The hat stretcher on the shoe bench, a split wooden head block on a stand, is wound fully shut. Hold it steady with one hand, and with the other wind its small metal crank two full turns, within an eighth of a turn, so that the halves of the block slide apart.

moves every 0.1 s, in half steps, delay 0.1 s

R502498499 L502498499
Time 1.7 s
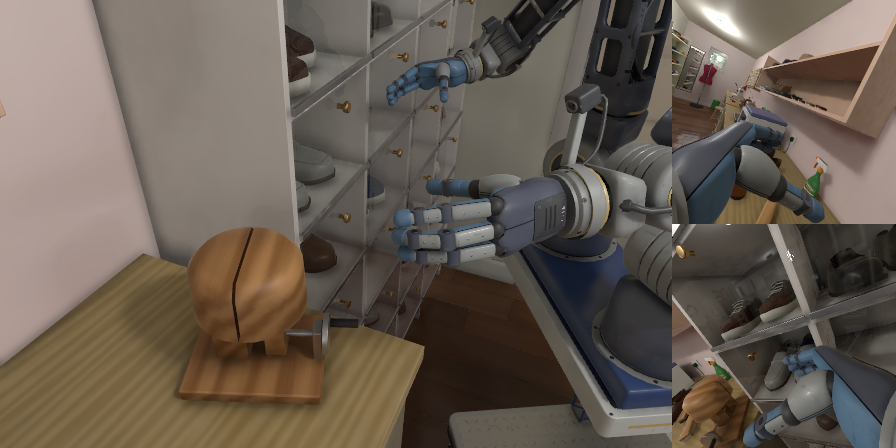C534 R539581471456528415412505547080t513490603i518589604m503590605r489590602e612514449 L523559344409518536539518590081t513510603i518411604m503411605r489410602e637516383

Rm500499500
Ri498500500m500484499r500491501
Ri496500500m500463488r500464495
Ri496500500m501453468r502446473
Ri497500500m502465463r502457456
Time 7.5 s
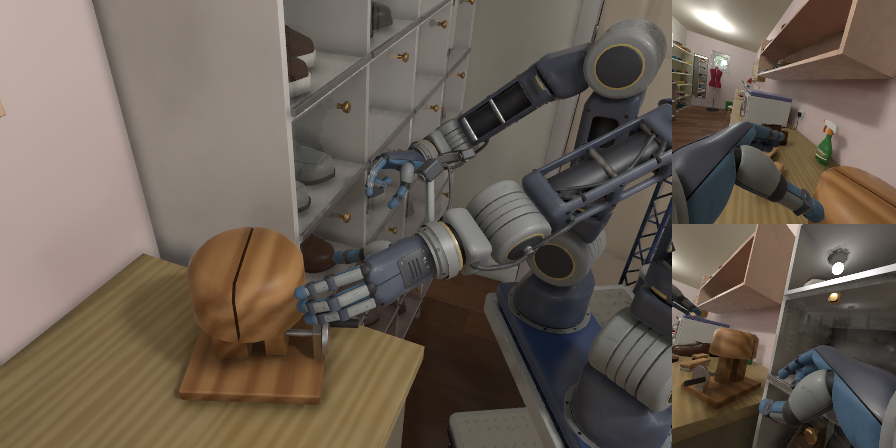C534 R523618443463555425417444501023t513515604i513564605m505536562r491534555e613559444 L500592360412540528537519591081t513510603i518411604m503411605r489410602e628560388

Le505498475
hold
Rt500502500i500498500 L500498500e502500480
R494498481509494508500t501508499i501494499 L488492508499498498500
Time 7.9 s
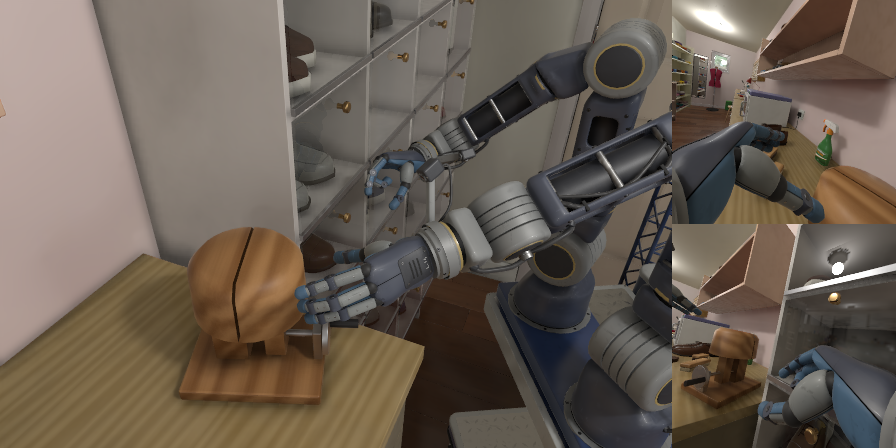C534 R523618443463555425417444501024t512514604i513565605m505536562r491534555e613559445 L500592360412540527537519591081t513510603i518411604m503411605r489410602e629559383

R485496457520488517500t500502500i500498500 L471486521496498495500
R481498445525486522500t501509499i501492499r500500499 L464482526495496491500
R482500441525486522500t499498501i499501501r500499500 L463482530495496491500
R484502440523486522500 L463484530495498491500
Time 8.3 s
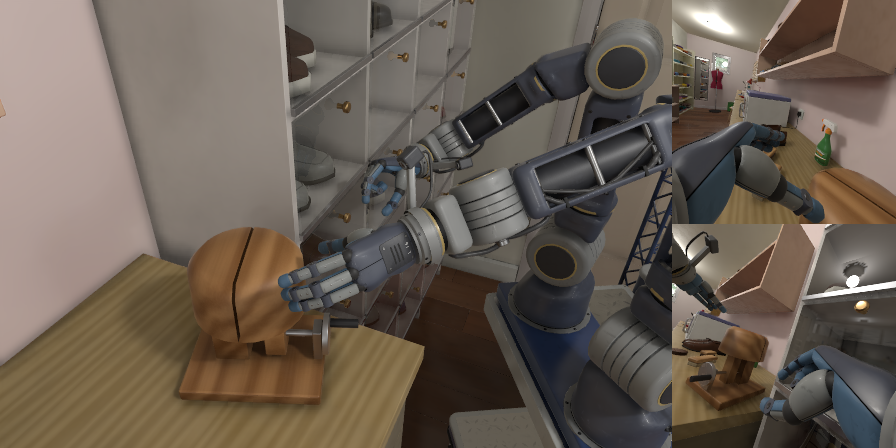C534 R519618434462561430425435485014t513520604i513559605m505536562r491534555e612559444 L494589364414544525536520591081t513510603i518411604m503411605r489410602e622559386

R486504439523484522500 L461486530495498491500
R490506440525484522500t500498500 L462488528498498492500
R492508440526486524500r500501500 L464490527498498492500
R494510439526486524500 L464492527495496491500
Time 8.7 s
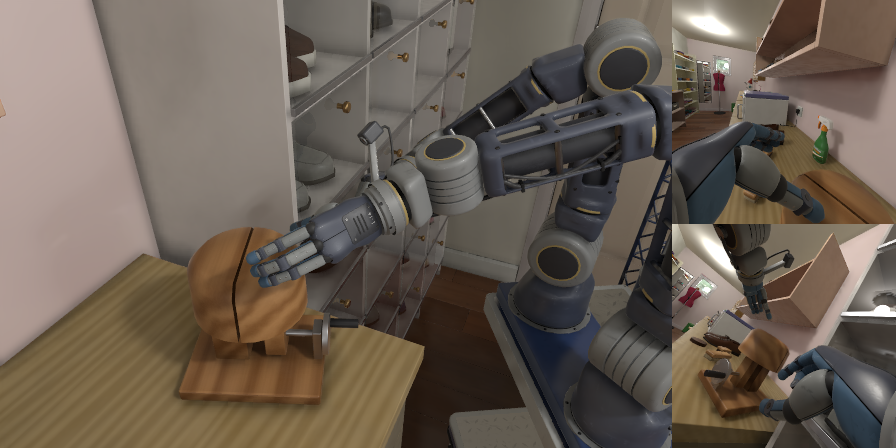C534 R516620421459567438440429464020t512517605i512562606m505536562r491533555e610559444 L485587370416550522536520591081t513510603i518411604m503411605r489410602e613559382

R499512440525484522500 L464494527495496491500
R501512441523484522500 L468496524495498491500
R502512443523486522500 L470496524495498491500
R503514447525486522500 L470498524496498493500
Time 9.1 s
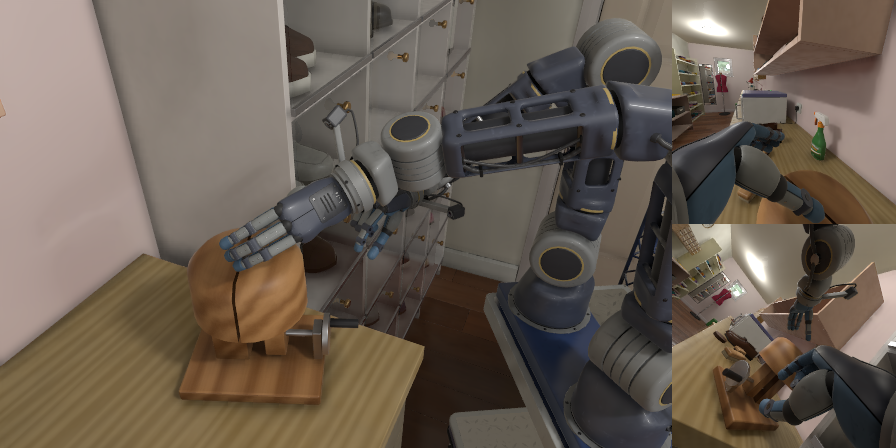C534 R515623408454570446458429444020t512516605i512562606m505536562r491534555e608559444 L477587376420557518535521591081t513510603i518411604m503411605r489410602e603560378

R504514451525486522500 L471498521496496493500
R505512453525484522500 L473498521496496493500
R506512457523484522500 L477500520495498491500
R506512463523486520500 L480502516496498493500
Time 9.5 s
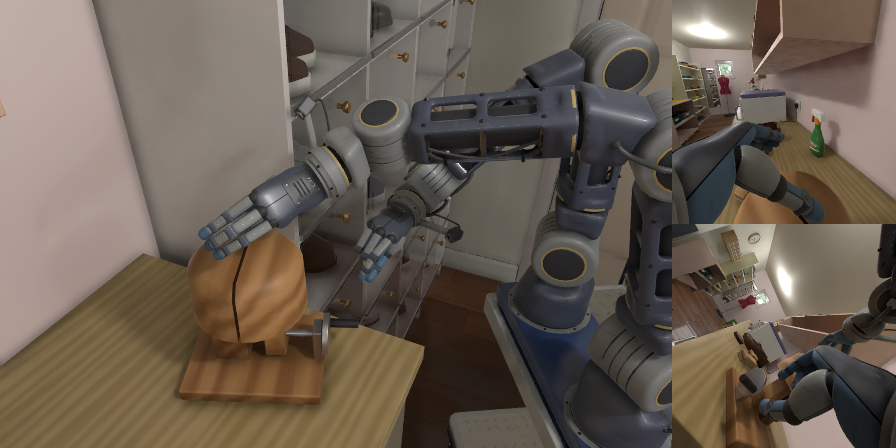C534 R515626397448572454476436427020t512516605i512562606m505536562r491534555e606559444 L470587381423563514534522591081t513510603i518411604m503411605r489410602e594562376

R505508469520488517500 L483502513498498494500
R504504478514492512500 L488502510498498494500
R504504486509496508500 L494502508
R504502493504498505500
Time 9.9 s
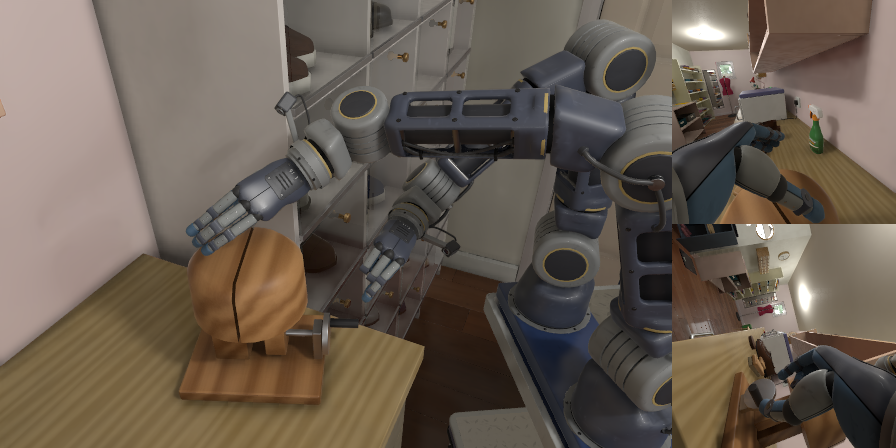C534 R515628391443571459489444418020t512516605i512562606m505536562r491534555e606559444 L466588383427567512534521592081t513510603i518411604m503411605r489410602e588564376

hold
L502498499
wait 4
R502496501 L504496499
hold
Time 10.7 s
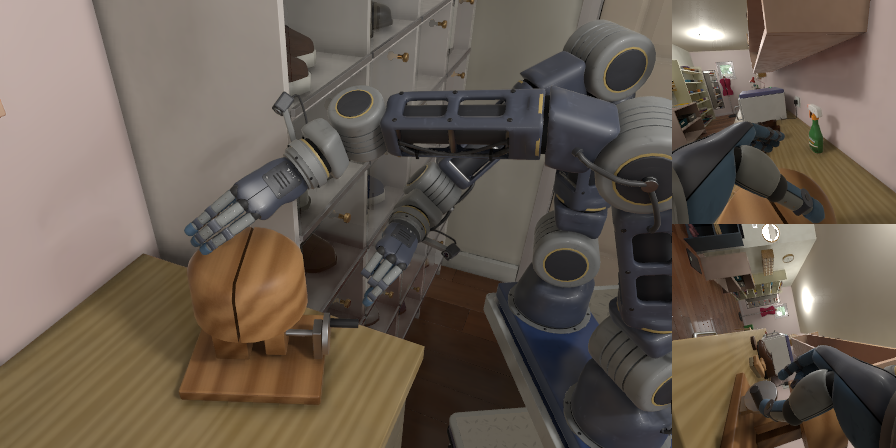C534 R515629391442571459491445417020t512516605i512562606m505536562r491534555e606559444 L466588384427567512534522592081t513510603i518411604m503411605r489410602e588564376

hold
hold
R496506495 L504510499
R491514490 L504522499
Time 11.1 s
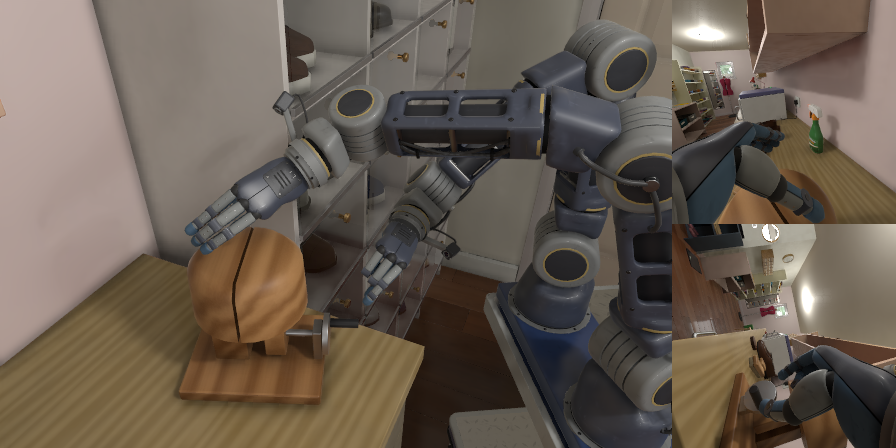C534 R515629390442571459491445417020t512516605i512562606m505536562r491534555e605559444 L467589383426567512534522591081t513510603i518411604m503411605r489410602e589563376

R481522485 L502528499
R476528482t500502500i500498500 L502530499
R481524487t501506499i501493499r500500499 L504526501499500498500
R489514491t500501500i500498500r500499500e474504495 L506518500
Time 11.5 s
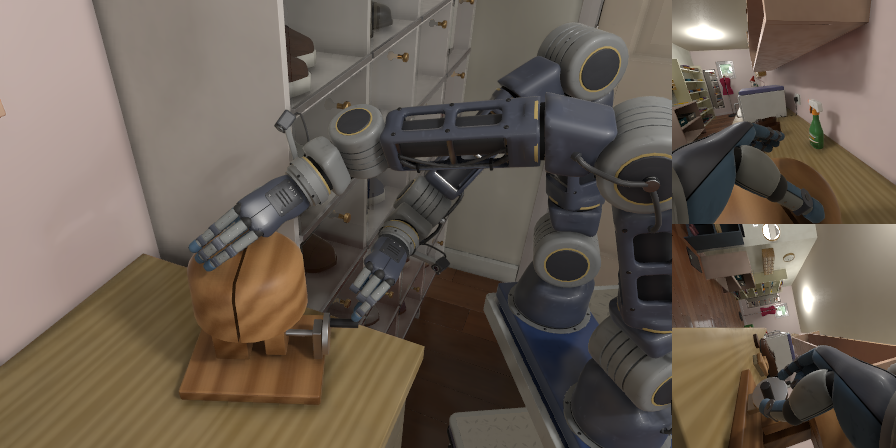C534 R510635387442571459490445417017t513518605i513560605m505536562r491534555e595560447 L467596383427567511534522591081t513510603i518411604m503411605r489410602e588564376

R491510492500500500500t500501500e484504480 L506514500
R491512492i499500500e486504473 L506516500
R489514493t500502499i500496499e484506469 L506522500
R489514491t500507498i501492498m500500499r500501498e483506465 L509530502t493500500i500501500m500501500r500501500
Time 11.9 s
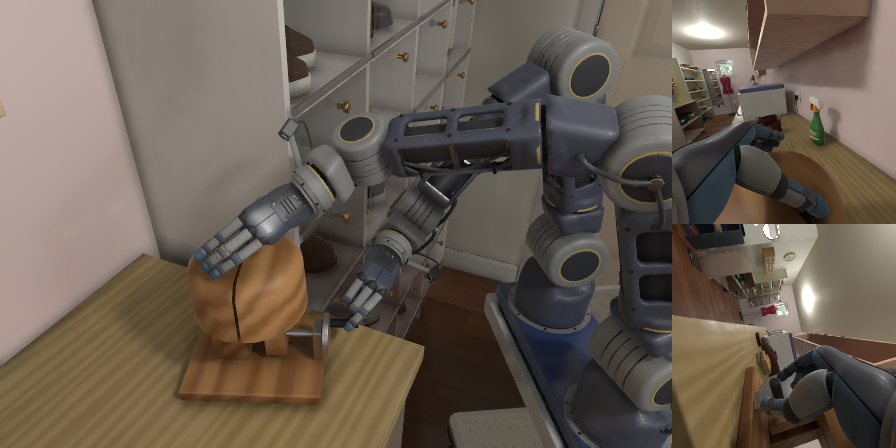C534 R508638385442571459491445417015t513520604i512558605m505536562r491533555e591561441 L468598383427567512534521592081t521509604i518411604m503411605r489410602e590563376

R491510492t500504500i500496500m500500501r500501500e487506471 L507534502t491497501i500502501r500502500
R494506495i500498501e492504481 L505534503t488492502i500505501m500503500r499505500
R497504497t500501501i500499501r500500501 L503534503t487488503i500508502m500506500
R498500499t499503500i500496500 L501532502495498497500
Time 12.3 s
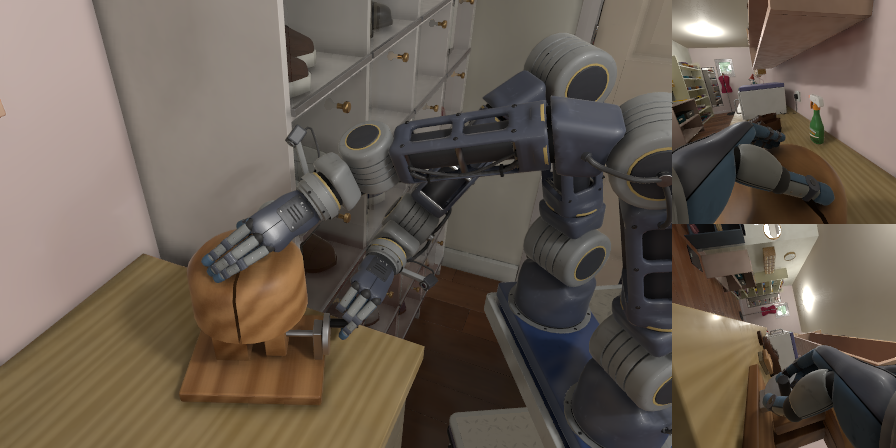C534 R506640384442571459490445417008t513524604i513554605m505536563r491534555e589562436 L470600383426566513535521591077t531504604i518416606m504413605r494406599e591562376

R498498501t500504500i501495500 L498530501t483492502i500503501
R498498501t500504500i500496500 Lt482496502i500499500m499502501
R498500501t500504500 Lt481498502
R499504502t500501500 Lt481500501i500498499m498501500r495507503
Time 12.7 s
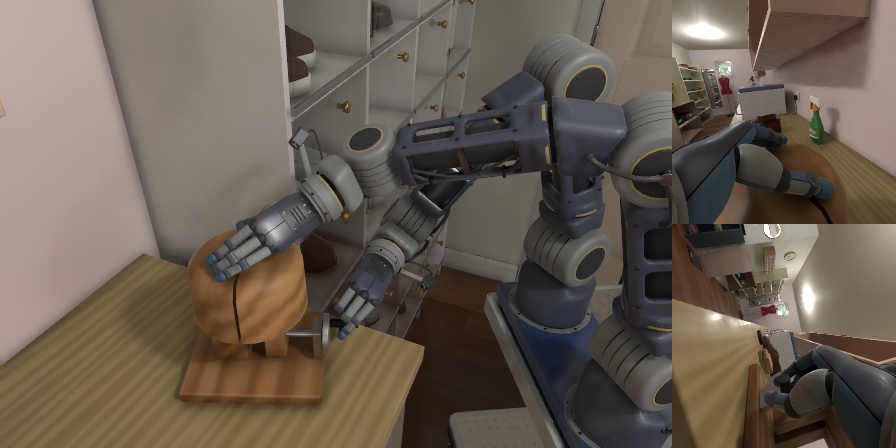C534 R506640384442571459490445417002t513528604i513549605m505536563r491534555e588562436 L470600383426566513535522591074t532503604i518418606m505414605r495406599e592562376

R501512502t500504499i501494498m500500499r500500499e494504481 Lt481501501i500498499
R501520502t501508498i502490497m500500497r500500497e492508459 Lt481501501i500498500m498500500
R502522493t501510497i502489496e491512450 Lt481502501i500498500
R500522485m500500497e491514450
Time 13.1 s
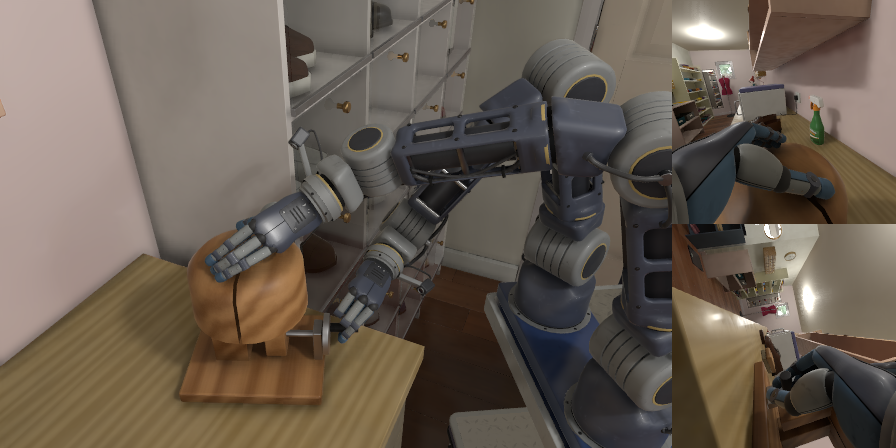C534 R506643384442571459491445417000t513534603i514544604m505536560r492534553e587564429 L470600383425566512534522591076t532503604i518415606m505415605r495407600e591562376

R500520479i501492497m500500497r500500498e491514457
R501514475t499496502i499506502m500500502r500500503e494510466 Lt481503501i500499500
R500506473m500499504e500506479
R498494471i499507502m500500505
